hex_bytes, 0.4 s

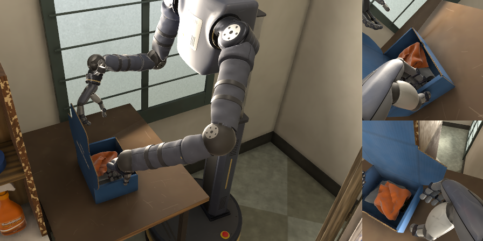R -282 917 1174, 45 83 -34, -80 20 -57, 56, tips 15 12 124, 21 82 125, 4 82 125, -12 83 121, -28 85 110. L -142 1012 934, 0 100 -1, 44 0 -90, 5, tips 16 -36 124, 22 -56 125, 4 -56 125, -12 -55 122, -27 -54 109. Base. Camera 1086, 4 61 79, 100 -7 0

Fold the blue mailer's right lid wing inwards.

6858686B27068D97F56B5800800800800800800800800800800800800800800800800800800800800800FFF800800800800800800800800800800800800800800800800800800
